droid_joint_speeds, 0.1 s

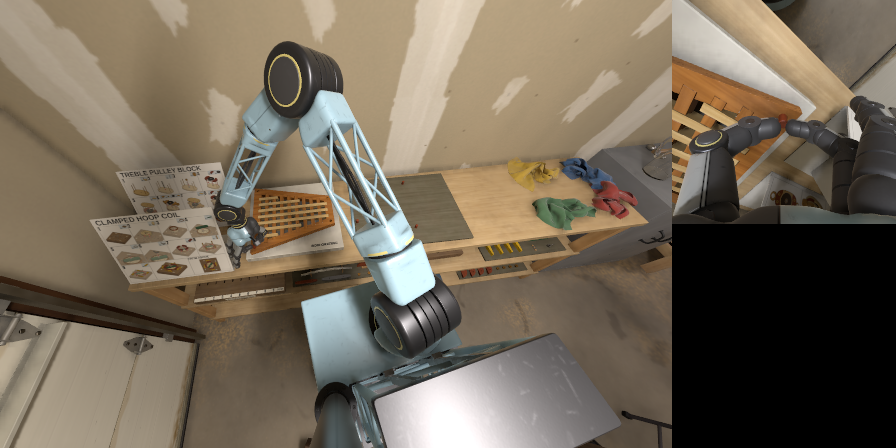R joints -13 52 35 110 -50 33 -37, 526 403 72, -1 3 -100, -47 88 3, 5, tips 0 -16 158, 30 95 176, 0 12 160, -30 89 179. Torso joints 652. Base. Head -16 57. Camera 7 184 930, 52 -15 -84, -27 -96 0

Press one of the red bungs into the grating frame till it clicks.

[-0.01, 0.02, -0.02, -0.01, -0.01, -0.01, 0.01, 1.00, 0.000, 0.000, 0.000, 0.000, 0.000, 0.000, 0.000, 0.000, 0.000, 0.000, 0.000, 0.000, -0.001, 0.000, 0.000, 0.00, 0.00, 0.00]
